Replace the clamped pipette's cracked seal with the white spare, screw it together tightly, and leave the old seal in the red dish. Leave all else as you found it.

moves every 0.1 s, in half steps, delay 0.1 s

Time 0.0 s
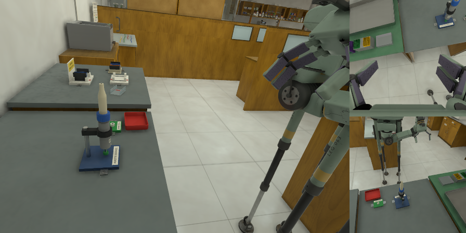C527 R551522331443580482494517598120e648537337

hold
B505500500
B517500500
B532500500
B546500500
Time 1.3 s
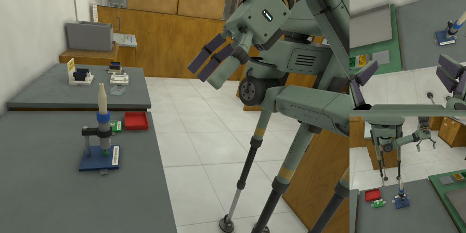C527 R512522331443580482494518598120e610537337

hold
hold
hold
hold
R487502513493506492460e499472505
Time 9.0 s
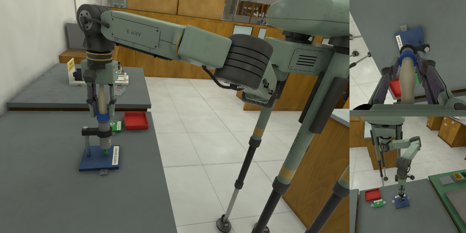C527 R451569385500600500400500493037e535518353

R501500497500394500510
R501500497500432500507
hold
R500500500
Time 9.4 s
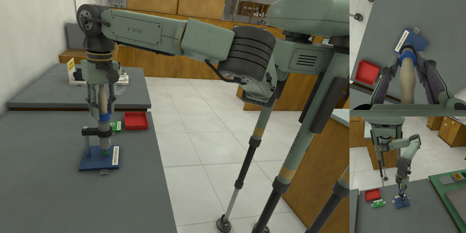C527 R451569385500600500429500430042e536514354

hold
hold
R500500500500546500500
R500500500500592500500
R500500500500612500500e491532489
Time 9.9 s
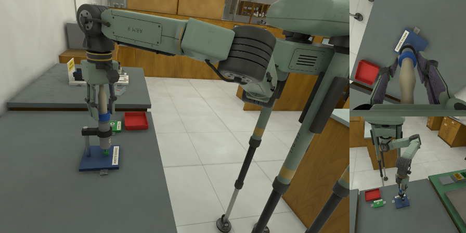C527 R451569385500600500421500438044e536515354

R500500500498610501500
R500502500498612501500
R500502500500610500500
R498500501500614500500
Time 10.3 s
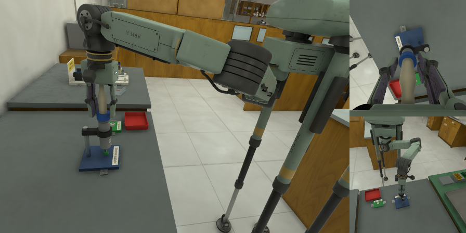C527 R451569385500600500400500506044e534521352

R500500500500614500500
R500500500500612500500
R500500500500612500500
R500500500498612501500
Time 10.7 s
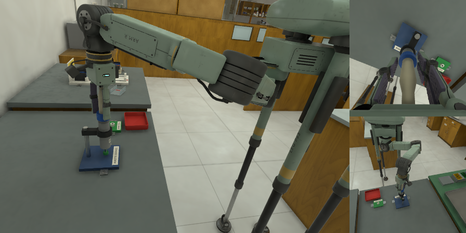C527 R451569385500600500446500584044e533525351

R500500500498612501500
R500500500500612500500e500500500
R500500500500612500500
R500500500500610500500
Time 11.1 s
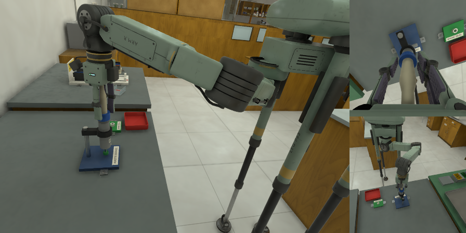C527 R451569385500600500516500599044e532528350

R500500500500610500500e500502500
R500500500500610500500e504486502
R500500500500612500500
R500500500500612500500
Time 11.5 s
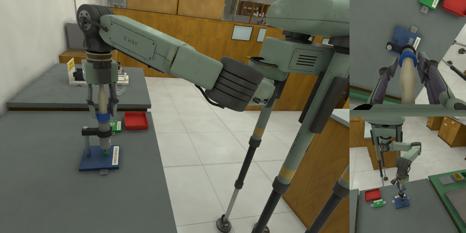C527 R451569385500600500589500545044e532528350

R500502500500614500500e497508499
R500500500500612500500e504486502
R500498500500610500500
R500498500500612500500
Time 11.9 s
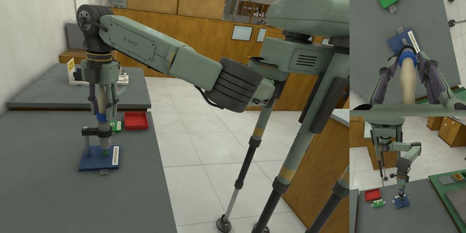C527 R451569385500600500594500465044e532528350

R500502500500612500500e502500499
R500502500500612500500e504492500
R500498500500606500460
R500500500500564500460
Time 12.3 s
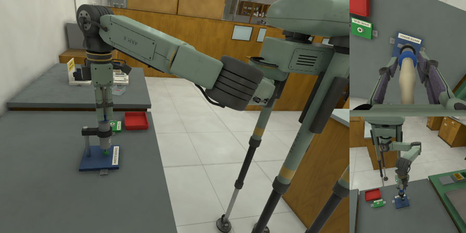C527 R451569385500600500537500407044e532528350

R500502500500512500460
R500500500500452500462
R500500500500408500500
R500500500500392500500
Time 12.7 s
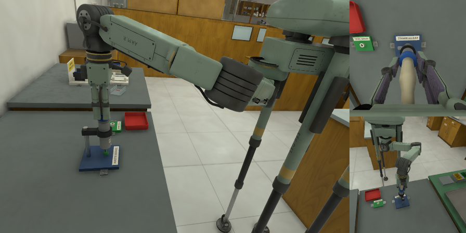C527 R451569385500600500517500402037e532528350

R500500500500388500500
R500500500500390500500e506474506
R500500500500386500500
R500500500500386500500
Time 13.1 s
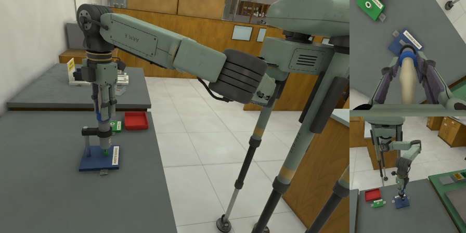C527 R451569385500600500588500452037e533523351

R500500500500386500500
R500500500500390500500
R500500500500388500500e501494502
R500500500500386500500
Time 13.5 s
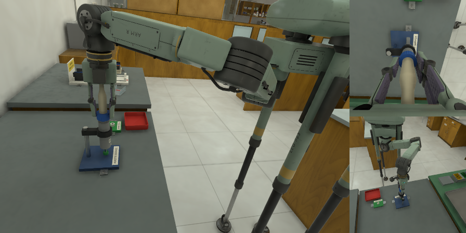C527 R451569385500600500594500533037e535518353

R500500500500386500500e501494502
R498500501500390500500e497506499
R498500501500386500500
R498500501500386500500e500502500
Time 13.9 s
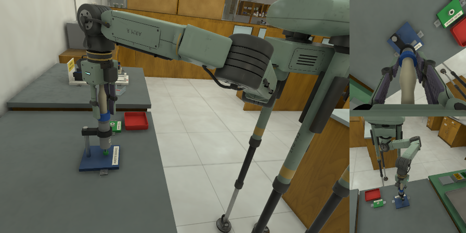C527 R451569385500600500548500588037e535518353

R498500501500390500500e499506498
R498500501500388500500
R497500499500386500500e500502500
R499500498500388500500
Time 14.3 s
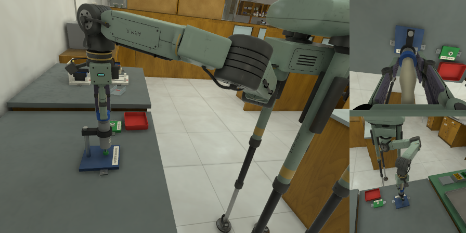C527 R451569385500600500457500590037e535517353

R499500498501388502500e502498499
R499500498500386500500e502506496
R499500498500386500500
R499500498500386500500e502500499
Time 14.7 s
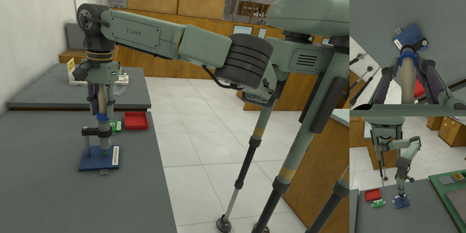C527 R451569385500600500404500529037e535518353

R499500498500388500500e499506498
R499500498500390500500
R499500498500394500510
R499500498500434500507
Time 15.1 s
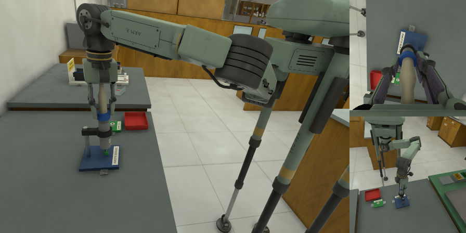C527 R451569385500600500415500448037e535517353

hold
R500500500500496500500
hold
hold
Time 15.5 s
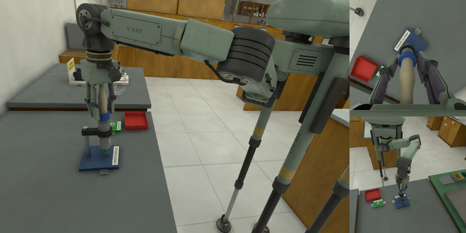C527 R451569385500600500434500425044e536515354

R500500500500546500500
R500500500500594500500
R500502500500610500500e493532488
R500500500500610500500
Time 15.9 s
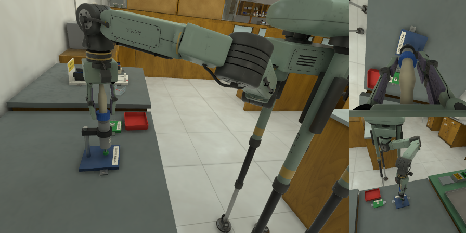C527 R451569385500600500408500460044e535517353

R500500500500614500500
R500500500498614501500
R500500500498612501500
R500500500500612500500
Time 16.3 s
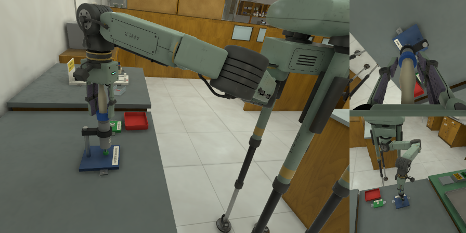C527 R451569385500600500405500532044e534523351

R501500502500612500500
R500502500500612500500
R500500500500612500500
R500500500500610500500e497506499
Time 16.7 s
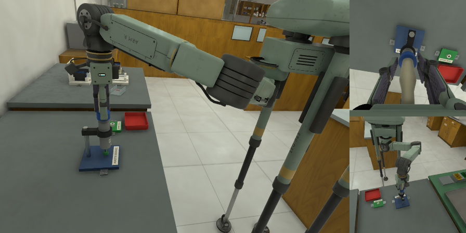C527 R451569385500600500470500595044e532527351

R500500500500614500500e503494501
R500500500500612500500
R500500500500614500500
R500500500500612500500e504494500
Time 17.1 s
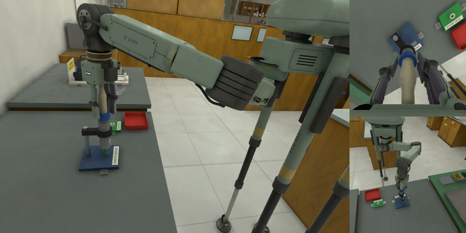C527 R451569385500600500551500586044e532528351

R500500500500612500500
R500498500500610500500
R500502500500612500500e499508498
R500502500500610500500e505486501
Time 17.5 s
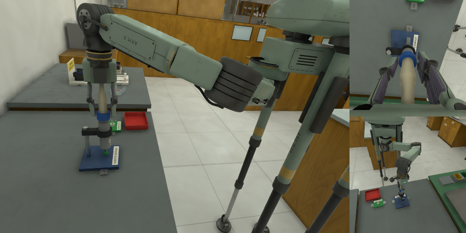C527 R451569385500600500598500519044e532528350

R500500500500610500500
R499498498500610500500
R500500500500612500500e499508498
R500500500500614500500e503492501
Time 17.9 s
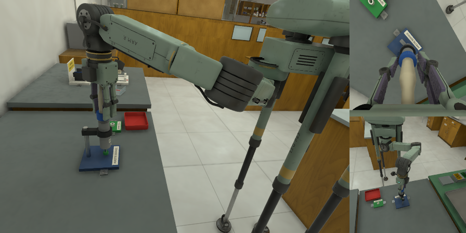C527 R451569385500600500580500441044e532528350

R500500500500612500500
R500500500500604500460
R500500500500562500460
R500500500500512500460
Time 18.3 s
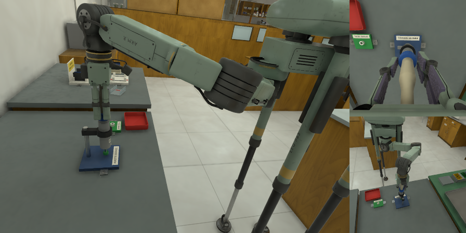C527 R451569385500600500516500401040e532529350

R500500500500456500462
R500500500500416500500
R500500500500396500500
R500500500500390500500
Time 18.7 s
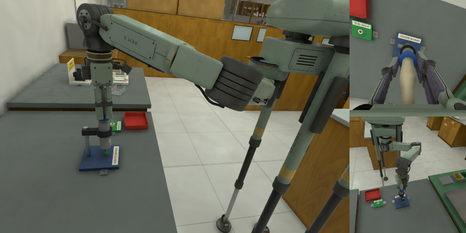C527 R451569385500600500552500415037e532528350

R500500500500388500500e508472505
R500500500500386500500
R500500500500390500500
R500500500500388500500
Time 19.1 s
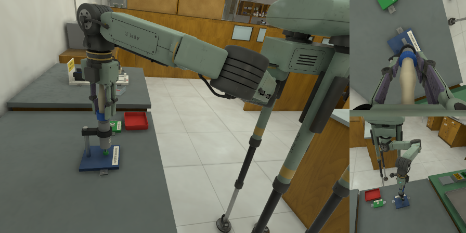C527 R451569385500600500598500482037e534523351

R500500500500388500500
R500500500500388500500
R500500500500390500500e499496503
R500500500500386500500
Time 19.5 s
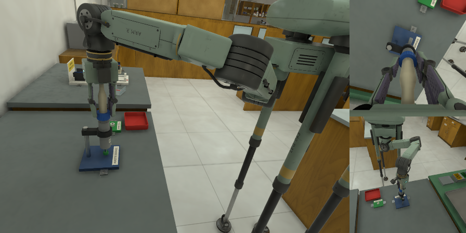C527 R451569385500600500579500561037e535518353

R500500500500388500500e499504498
R500500500500386500500e498508497
R498500501500388500500
R498500501500388500500e501498502
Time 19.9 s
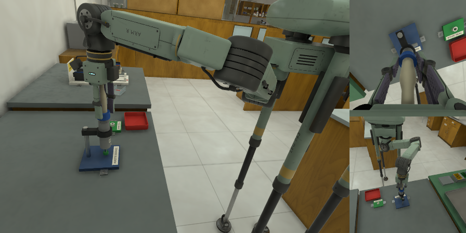C527 R451569385500600500509500600037e535518352

R500500500500386500500e500502500
R499500498500390500500e504498500
R499500498501386502500e498508497
R499500498500388500500
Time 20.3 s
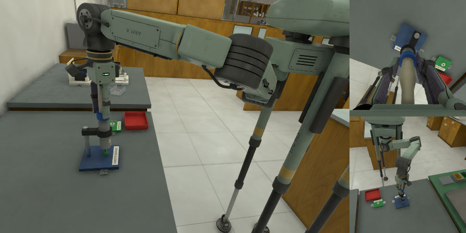C527 R451568385500600500432500573037e535518353

R497500499500388500500e500500500
R499500498501386502500e499502498
R499500498500386500500
R499500498500388500500e503496501
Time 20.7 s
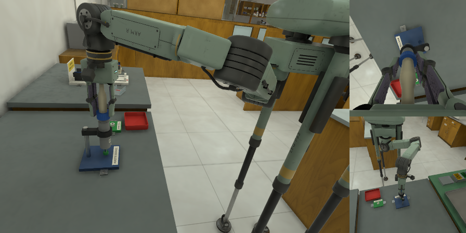C527 R451568385500600500400500498037e535518353

R499500498498388501500e501504497
R499500498500394500510
R499500498500434500507
R500500500
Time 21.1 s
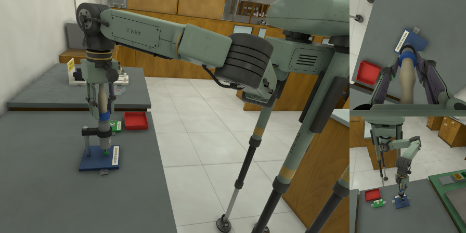C527 R451568385500600500430500428041e535517353

hold
R500500500500500500500
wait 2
R500500500500544500500
R500500500500588500500
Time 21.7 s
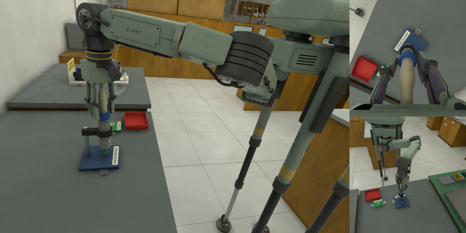C527 R451568385500600500433500426044e535516353

R500502500500604500500
R500500500500604500500
R501500502500604500500
R500500500500604500500
